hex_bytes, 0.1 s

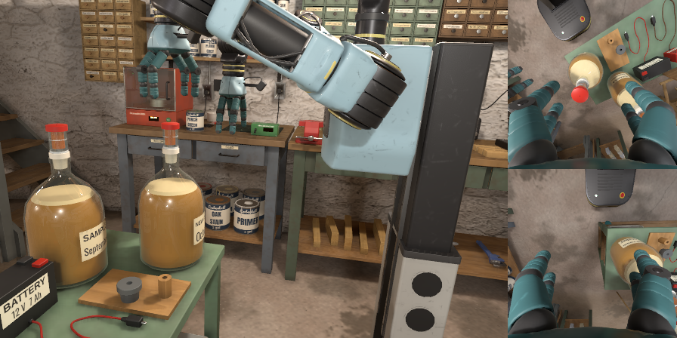R -54 157 1002, 0 100 0, -20 0 -98, 112, tips 19 -66 131, 19 66 131, -19 66 131, -19 -66 131. L -180 57 804, 0 100 1, -65 0 -76, 90, tips 19 53 131, 19 -53 131, -19 -53 131, -19 53 131. Base. Camera 487, 1 27 96, 100 -4 0

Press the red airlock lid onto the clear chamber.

800800800800800800000800800800800800800800800800800800800800800800800800800315800800800800800800800800800800800800800800800
